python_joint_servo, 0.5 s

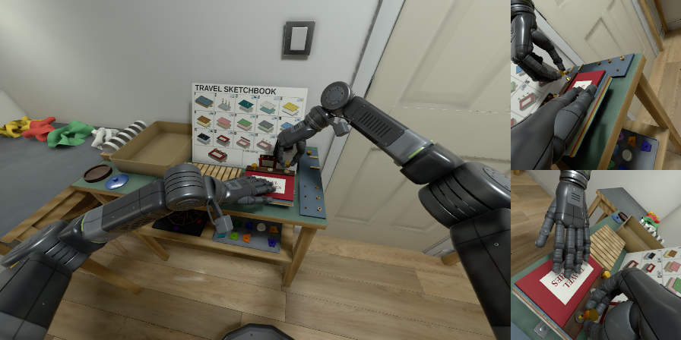R joints 96 23 -71 63 109 -82 -54, 595 -65 899, 0 1 -100, -5 100 1, 11, tips 15 32 124, 24 59 125, 6 59 125, -11 43 56, -22 42 51. L joints 66 41 -57 126 54 -72 26, 453 55 832, 9 -8 -99, -67 73 -12, 30, tips 56 -104 75, 27 -143 97, 4 -153 102, -18 -145 98, -40 -123 85. Torso joints 172. Base. Head 4 33. Camera 172 7 1257, 73 6 -68, 7 -100 -1
right.servo_j([1.677, 0.407, -1.235, 1.100, 1.895, -1.423, -0.934])
right.gripper.move(0.011)
right.move_thumb(0.015, 0.032, 0.124)
right.move_index(0.024, 0.059, 0.125)
right.move_middle(0.006, 0.059, 0.125)
right.move_ring(-0.011, 0.043, 0.056)
right.move_little(-0.022, 0.042, 0.051)
left.servo_j([1.160, 0.714, -0.990, 2.197, 0.949, -1.261, 0.455])
left.gripper.move(0.030)
left.move_thumb(0.056, -0.104, 0.075)
left.move_index(0.027, -0.143, 0.097)
left.move_middle(0.004, -0.153, 0.102)
left.move_ring(-0.018, -0.145, 0.098)
left.move_little(-0.040, -0.123, 0.085)
torso.move(0.172)
base.move(0.000, 0.000, 0.000)
head.move(0.068, 0.571)

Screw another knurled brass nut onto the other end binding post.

right.servo_j([1.643, 0.437, -1.219, 1.145, 1.905, -1.395, -0.935])
right.gripper.move(0.000)
right.move_thumb(0.016, 0.042, 0.121)
right.move_index(0.023, 0.053, 0.123)
right.move_middle(0.006, 0.055, 0.123)
left.servo_j([1.177, 0.695, -1.010, 2.166, 0.981, -1.308, 0.451])
left.gripper.move(0.015)
left.move_middle(0.004, -0.132, 0.121)
left.move_ring(-0.018, -0.144, 0.098)
left.move_little(-0.040, -0.122, 0.086)
